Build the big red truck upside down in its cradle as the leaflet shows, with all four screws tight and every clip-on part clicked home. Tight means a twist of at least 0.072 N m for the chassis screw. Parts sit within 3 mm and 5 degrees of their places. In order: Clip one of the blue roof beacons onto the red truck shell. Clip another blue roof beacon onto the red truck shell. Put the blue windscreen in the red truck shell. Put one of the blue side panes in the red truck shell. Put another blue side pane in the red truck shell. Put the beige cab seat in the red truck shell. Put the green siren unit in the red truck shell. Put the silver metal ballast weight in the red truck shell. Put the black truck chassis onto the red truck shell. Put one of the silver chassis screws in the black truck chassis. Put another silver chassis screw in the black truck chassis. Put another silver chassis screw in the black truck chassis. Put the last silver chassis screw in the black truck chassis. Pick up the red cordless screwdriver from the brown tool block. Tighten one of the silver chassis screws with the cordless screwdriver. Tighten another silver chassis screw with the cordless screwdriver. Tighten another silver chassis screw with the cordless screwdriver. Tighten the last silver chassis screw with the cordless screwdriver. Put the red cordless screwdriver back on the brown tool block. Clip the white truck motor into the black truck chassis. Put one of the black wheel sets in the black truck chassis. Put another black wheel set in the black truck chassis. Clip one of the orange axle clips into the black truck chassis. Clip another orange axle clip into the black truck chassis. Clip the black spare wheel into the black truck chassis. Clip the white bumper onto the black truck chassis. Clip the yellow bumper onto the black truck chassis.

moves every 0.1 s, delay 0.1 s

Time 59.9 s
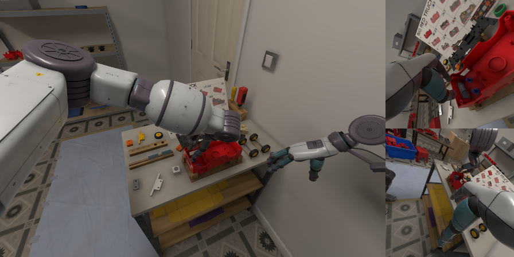C541 R592624333500600500405500530119t521486652i530630654m506630654e671558231 L499628365461590483540500408016t522467653i523417655m509446592e427530334

L500487500m500500501
hold
hold
hold
Lt499504501i500494501m499500505
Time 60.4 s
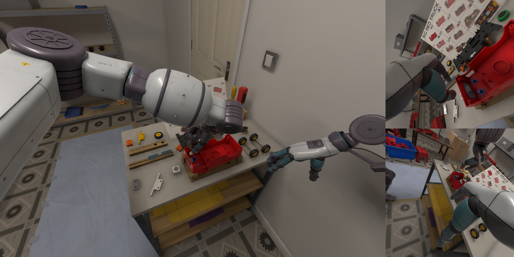C541 R592624333500600500405500530119t521486652i530630654m506630654e671558231 L499623365460590483540500408016t522467653i523417655m509446593e426528334

Lt499518503i501480502m498495525
Lt499533502i505466501m497469551
Lt501537498i509464498m499440554
Lt501530496i506476497m502431535
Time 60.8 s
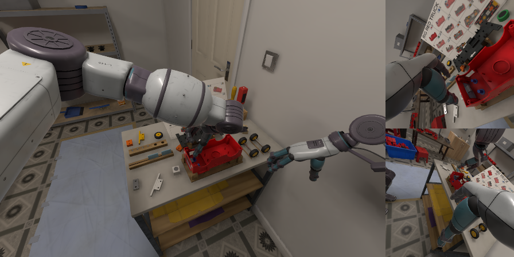C541 R592624333500600500405500530119t521486652i530630654m506630654e671558231 L499623365460590483540500408075t521498656i528384657m507420644e426528334

Li506486497m502458513
Lm502477500
hold
L499500501t500497501i501502501m501499499
